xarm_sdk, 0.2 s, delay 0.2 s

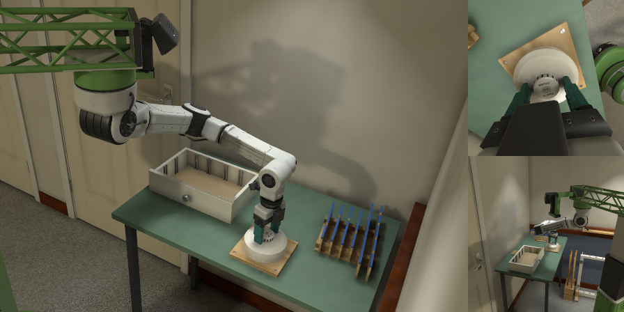R 775 -38 895, 0 0 -100, -87 -49 0, 68. Base. Camera 326 -1011 1826, 27 81 -52, 96 -28 6
arm.set_servo_cartesian([774.7, -38.1, 894.7, -180.0, 0.1, -60.9])
arm.set_gripper_position(612)
base.move(0.0, 0.0, 0.0)

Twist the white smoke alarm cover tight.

arm.set_servo_cartesian([769.2, -37.3, 929.9, -180.0, 0.1, -60.9])
